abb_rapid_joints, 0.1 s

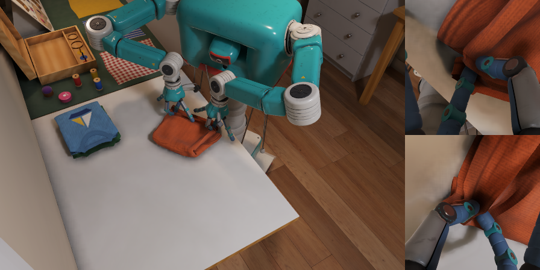R joints 81 40 -82 126 75 -80 114, 326 -87 16, 6 5 -100, 98 -19 5, 1, tips 0 0 122, 93 0 111, 0 15 121, -94 0 111. L joints 90 42 -91 129 -104 69 96, 316 80 18, 6 -10 -99, 98 -19 8, 3, tips 0 14 124, 93 0 112, 0 -2 126, -94 0 111. Torso joints 369. Base. Camera 1077 497 982, -55 -34 -76, -53 85 0
T_ROB_R: MoveAbsJ [81.2,40.4,-82.2,126.1,75.1,-80.0,113.9], vmax, fine, tool0;
T_ROB_R: g_MoveTo 0.7;
T_ROB_R: Set_thumb [0.0,0.5,121.6];
T_ROB_R: Set_index [93.2,0.0,111.2];
T_ROB_R: Set_middle [0.0,14.6,121.2];
T_ROB_R: Set_ring [-93.5,0.0,111.0];
T_ROB_L: MoveAbsJ [89.5,41.5,-90.7,128.5,-103.7,69.0,96.3], vmax, fine, tool0;
T_ROB_L: g_MoveTo 2.7;
T_ROB_L: Set_thumb [0.0,13.8,123.5];
T_ROB_L: Set_index [92.5,0.0,111.8];
T_ROB_L: Set_middle [0.0,-2.3,126.3];
T_ROB_L: Set_ring [-93.7,0.0,110.8];
Set_torso [369.1];
Set_base [0.0,0.0,0.0];

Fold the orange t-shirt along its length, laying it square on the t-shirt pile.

T_ROB_R: MoveAbsJ [81.0,40.4,-82.3,125.9,75.1,-79.9,113.8], vmax, fine, tool0;
T_ROB_R: g_MoveTo 0.0;
T_ROB_R: Set_thumb [0.0,6.2,117.7];
T_ROB_R: Set_index [88.2,0.0,115.1];
T_ROB_R: Set_middle [0.0,5.7,117.4];
T_ROB_R: Set_ring [-89.0,0.0,114.8];
T_ROB_L: MoveAbsJ [89.3,41.4,-91.0,128.2,-104.0,69.0,96.2], vmax, fine, tool0;
T_ROB_L: g_MoveTo 0.0;
T_ROB_L: Set_thumb [0.0,4.2,119.5];
T_ROB_L: Set_middle [0.0,9.1,116.2];
T_ROB_L: Set_ring [-92.2,0.0,111.3];
Set_base [-0.2,0.0,0.0];
